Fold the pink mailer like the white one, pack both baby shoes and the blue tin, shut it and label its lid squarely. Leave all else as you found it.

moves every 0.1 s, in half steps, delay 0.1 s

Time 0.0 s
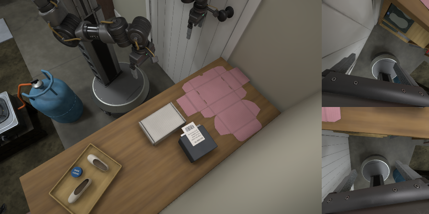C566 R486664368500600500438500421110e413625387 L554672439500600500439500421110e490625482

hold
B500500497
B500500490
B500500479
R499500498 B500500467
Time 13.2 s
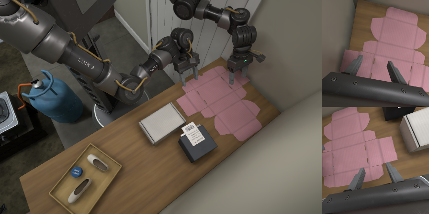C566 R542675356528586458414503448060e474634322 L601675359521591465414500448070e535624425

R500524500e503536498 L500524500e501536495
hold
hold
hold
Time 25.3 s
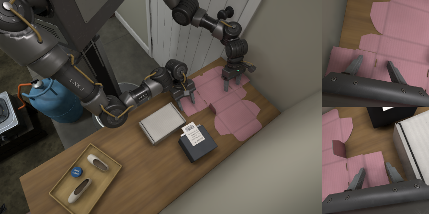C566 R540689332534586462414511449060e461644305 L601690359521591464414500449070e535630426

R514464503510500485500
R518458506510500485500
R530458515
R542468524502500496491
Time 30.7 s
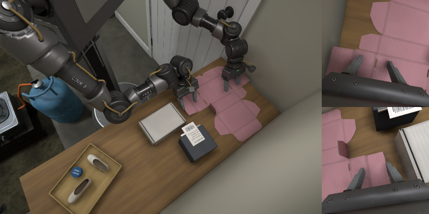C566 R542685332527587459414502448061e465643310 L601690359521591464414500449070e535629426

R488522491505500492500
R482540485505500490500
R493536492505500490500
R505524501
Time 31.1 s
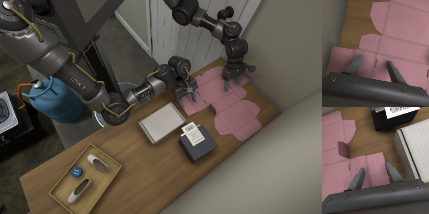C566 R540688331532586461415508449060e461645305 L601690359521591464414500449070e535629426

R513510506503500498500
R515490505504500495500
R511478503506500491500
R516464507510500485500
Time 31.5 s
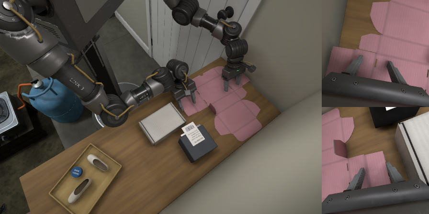C566 R541689332534586463415512449061e460645305 L601690359521591464414500449070e535629426

R522458510510500482500
R536458518
R549464527503498493488
R556484531
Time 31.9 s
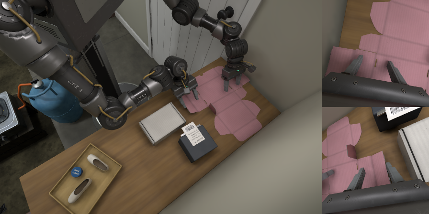C566 R545681334541585467416522450060e463643305 L601690359521591464414500449070e535629426

R555506530502500499480
R548526525
R540534520
R530536515
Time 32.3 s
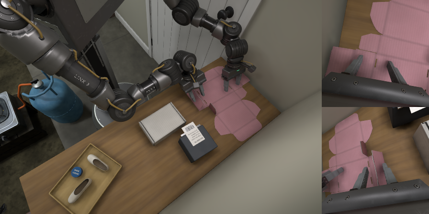C566 R554682339542585467416522450040e470641312 L601690359521591464414500449070e535629426

R517528509499498503500
R489494493495498510500
R465454477493498519509
R475430478496500521500
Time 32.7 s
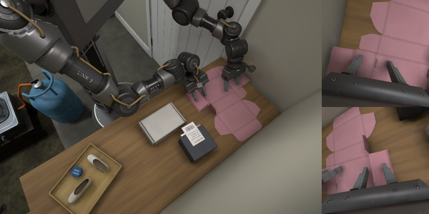C566 R555684340539585465416518449040e470641314 L601690359521591464414500449070e535629426

R507432489499500522530
R555468495500500523500
R582506492501498525500
R563520492501500518500
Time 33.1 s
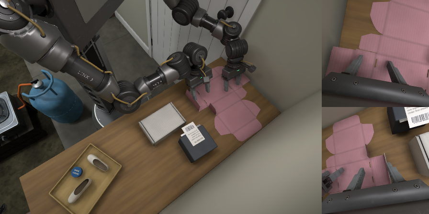C566 R558674338526590465414504449070e479635322 L601690359521591464414500449070e535629426

R528512497
hold
hold
R503502498
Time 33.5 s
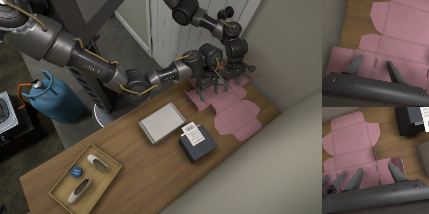C566 R564675337521591465414500449070e482632325 L601690359521591464414500449070e535629426

hold
R503502498501498502500 L497522502501498502500
R505504492501490502500 L490522506501490502500
R506504487500482500500 L482522513501480502500
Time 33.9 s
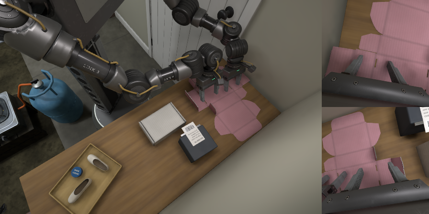C566 R564675337521592466415500448070e482633324 L601690359522591464414500448070e534630426

R505502481500474500500 L472522519502470503500
R505500481500470500500 L464522522502466503500
R508500479500466500500 L461522521503462505500
R512502477500464500500 L462522518503460505500
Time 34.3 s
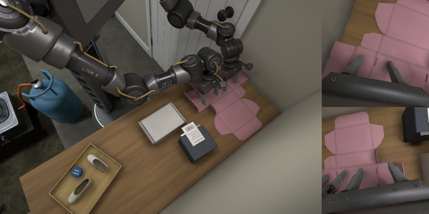C566 R565676333527592470426500433070e479635321 L597690362529590468426500433069e526639430

R516502472500462500500 L462522514503456505500
R519502470500462500500 L461522509503456505500
R521502469500462500500 L462522502503456505500
R523502468500464500500 L462522495503458505500
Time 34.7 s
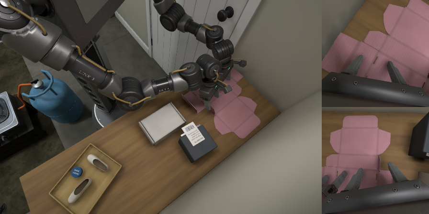C566 R568676328534592478445500416070e477637318 L591690364536591478448500415070e519643431

R524502467500466500500 L463522490500460504500
R525500468500468500500 L467522487500464504500
R523502472500472500500 L469522488500466504500
R520500479500476500500 L470522493500472504500
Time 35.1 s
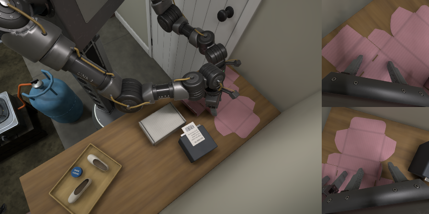C566 R572676322538592486466500406070e478635316 L586690362541590488471500404070e518644431

R512502486500486500500 L476522496500482504500
hold
R502502499500498500500
hold
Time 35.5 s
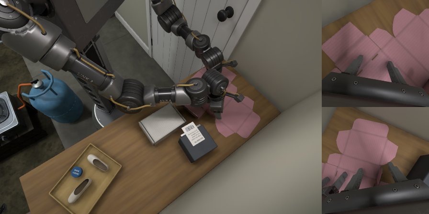C566 R574676320539591489475500403070e478634315 L584690361542590492481500402070e518644430

R502502499
R497502499502508499464 L491518501
R490502499504520495500 L491510501
R483500499505530490500 L493500500
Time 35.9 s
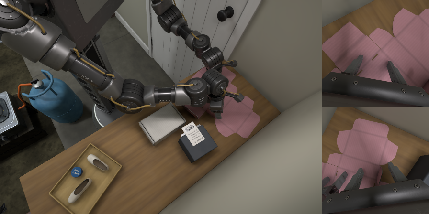C566 R574676320539591489472500404064e477636315 L584690361542591492481500402070e518644430

R480498498506534487500 L496492500
R480498498506534487500 L497484499
R480498498507534489500 L497478499
R480502498505534490500 L497476499
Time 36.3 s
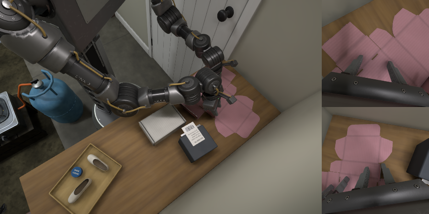C566 R570675319544588483451508413034e471640313 L583688361540591492481500402070e517645429

R481504500505532490500 L500478500
R486512499504528491500 L500482500
R493526500503522493500 L500486500
R502544499501514495500 L500492500
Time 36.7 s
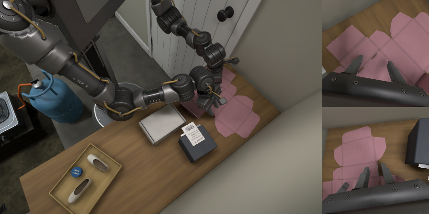C566 R567677319545586477435514425034e468641310 L583684361540591492481499402070e517644429

R511560498e506494491
R512554500e509494495
R507530500
hold
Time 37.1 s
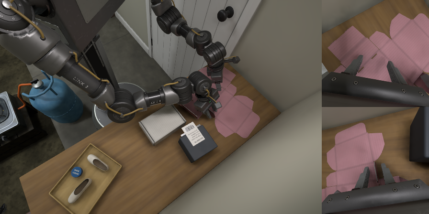C566 R569687319546586475432516428034e469640309 L583684361540591492482499402070e517644429

hold
R500500500500500500466
R500500500
hold
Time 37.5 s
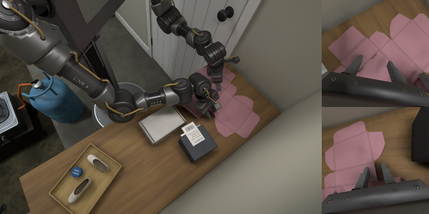C566 R568687319546586475432516428026e469640309 L583683361540591492482499402070e517644429

hold
hold
hold
R504500500500494500500 L492500507
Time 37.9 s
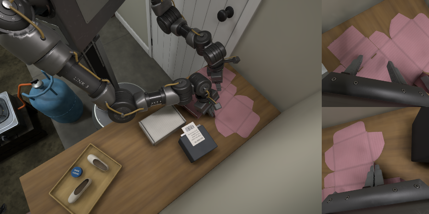C566 R568687319546586475432516428001e469640309 L583684361540591492482499402070e517644429

R515500498500486500500 L481498514499502498500
R525500499500478500500 L466498525498504497496
R534500498500472500500 L458498530497504495500
R539500495500468500500 L452500536497504495497
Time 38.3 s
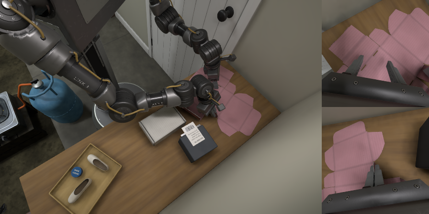C566 R573687319548586482442516420001e471639309 L577683365542590490480499402066e513648435

R543500490500466500500 L450500537496504493500
R547500488500466500500 L447500537496504493500
R547500488500468500500 L451500534496506493500
R542500489500470500500 L456500531497506495496
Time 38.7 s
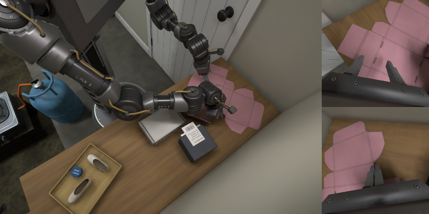C566 R582687317551586493462515409001e479633309 L567683372546588486476497403064e507652447

R539500488500474500500 L461500528498504497500
R530500491502480499529 L470500520498502497500
L485500509
R503500498
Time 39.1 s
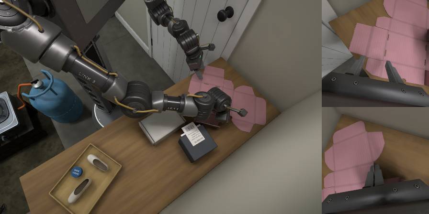C566 R588687315552586501475516404015e485626308 L561683377548586484474496403060e505653455

L500500500
hold
hold
R483492506496500505516
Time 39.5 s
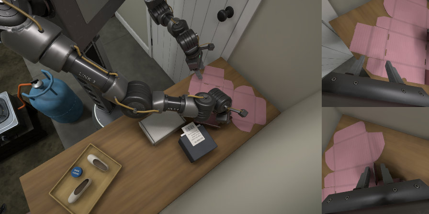C566 R588687315552585501475516405030e485626308 L561683377548586484474496403060e505653455

R451476516493498511500
R431472521487498517526
R437484519482500520500
R457498514483500518500
